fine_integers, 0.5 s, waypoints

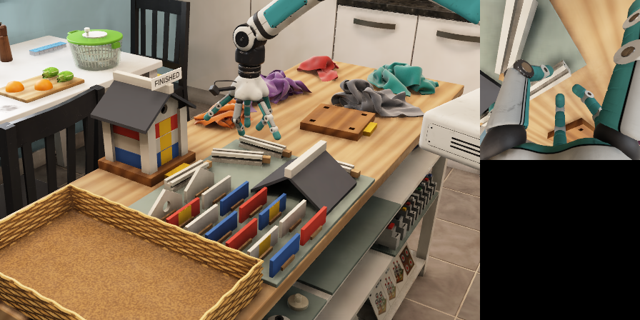R 709 152 69, 0 0 -100, 26 -97 0, 46, tips 0 -31 147, 113 -37 129, 18 25 147, -18 25 147, -113 -37 129. Base. Camera -343 1144 696, 66 -60 -45, -67 -74 1
70931,15215,6929,-31124,-4067,-13,4564,0,-3106,14678,11263,-3654,12916,1802,2486,14676,-1794,2491,14676,-11252,-3684,12925,0,0,0

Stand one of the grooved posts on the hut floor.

70931,15215,3729,-31126,-4069,0,4355,0,-2906,14678,11311,-3704,12877,1702,2287,14676,-1694,2292,14676,-11279,-3701,12896,1,9,-1
